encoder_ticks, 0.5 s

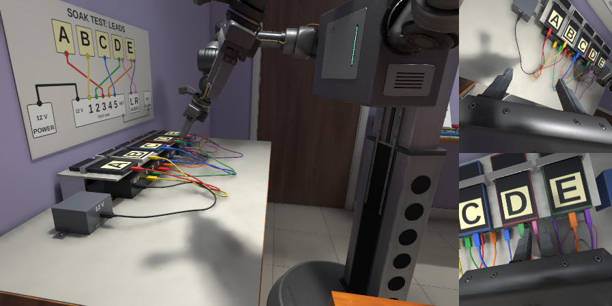R joints 98 20 -119 102 -66 -28 6, 606 -193 111, 48 -13 -87, -25 -97 0, 15. L joints 118 51 -102 129 -65 0 -6, 503 236 304, 39 -28 -88, 0 -95 31, 79. Torso joints 732. Base. Camera 515 772 321, -8 -95 -29, -100 8 2
3161,2271,700,3204,1294,1732,2114,15,3395,2624,884,3514,1304,2049,1985,79,732,0,0,2048

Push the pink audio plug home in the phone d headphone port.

3141,2271,695,3173,1320,1724,2081,15,3395,2624,884,3515,1304,2049,1985,79,732,0,0,2048
